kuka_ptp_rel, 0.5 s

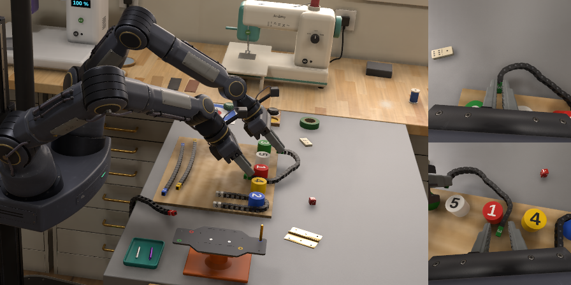R joints 0 51 39 92 92 -38 58, 604 33 922, 60 27 -75, 42 -91 0, 30. L joints -45 57 -63 89 53 19 154, 662 189 925, 66 11 -74, 17 -98 0, 9. Torso joints 456. Camera 901 -1648 1789, -21 88 -42, 96 26 7

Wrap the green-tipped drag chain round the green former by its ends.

R: PTP_REL {A1 -0.12, A2 1.00, A3 -1.08, A4 0.51, A5 -2.29, A6 1.17, A7 2.02}
L: GRIP(0.0)
